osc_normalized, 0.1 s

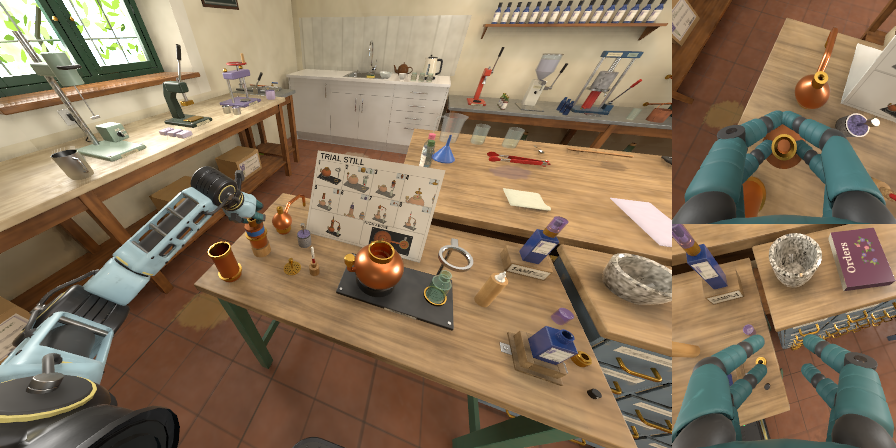R 449 -538 228, 54 -19 -82, -34 -94 0, 39, tips 19 -28 131, 19 28 131, -19 28 131, -19 -28 131. L 583 420 151, 55 15 -82, 27 -96 0, 0, tips 19 4 130, 19 -6 131, -19 -18 131, -19 18 131. Base. Head 16 41. Camera 134 23 588, 72 21 -66, 27 -96 0

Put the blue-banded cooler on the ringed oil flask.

[0.000, 0.000, 0.000, 0.000, 0.000, 0.000, 0.29, 0.000, 0.000, 0.000, 0.000, 0.000, 0.000, 0.000, 0.000, 0.000, 0.000, 0.000, 0.000, 0.001, 0.001, 0.030, 0.000, 0.000, 0.000, 1.00, 0.000, 0.000, 0.000, 0.000, 0.000, 0.000, 0.000, 0.000, 0.000, 0.000, 0.000, 0.000, 0.000, 0.000, 0.000, 0.000, 0.000]
